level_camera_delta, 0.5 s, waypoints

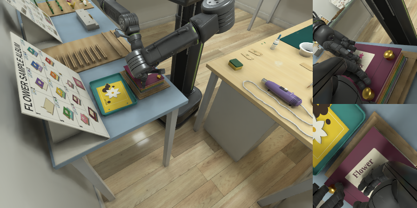R -56 482 629, 49 21 -85, -11 98 18, 18, tips 13 24 104, 20 55 105, 5 55 105, -8 34 56, -18 33 50. L -52 509 546, 0 100 1, 11 1 -99, 29, tips 11 -17 105, 20 -59 105, 5 -58 105, -8 -34 53, -18 -33 49. Base. Camera 1368, 1 77 64, 100 -1 0

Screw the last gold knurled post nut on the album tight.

R499505500499500500504t500500500m501508501l500500500 L498500499499473500501t502497500i500496501m500498500r500500503l500500501
